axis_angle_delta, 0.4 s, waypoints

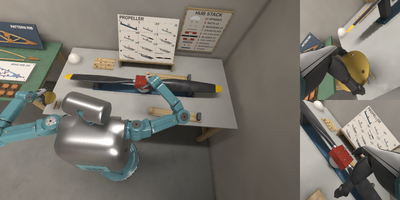R 451 -289 293, 1 0 -100, 97 26 1, 96, tips 15 -22 118, 21 115 118, 4 117 120. L 352 531 144, -4 1 -100, -100 -7 4, 96, tips 15 18 119, 21 -114 118, 4 -114 120. Base. Camera -161 -302 1199, 47 -1 -88, 6 -100 4

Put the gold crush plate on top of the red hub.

right position: 0.0 0.0 0.0; thumb: 0.0 0.0 0.0
left position: 0.1 -0.1 9.4; rotation: -0.92 0.38 0.10 0.1; thumb: 0.0 -3.2 0.5; index: -0.1 1.9 0.5; middle: 0.0 1.2 0.2
base: 0.0 0.0 0.0
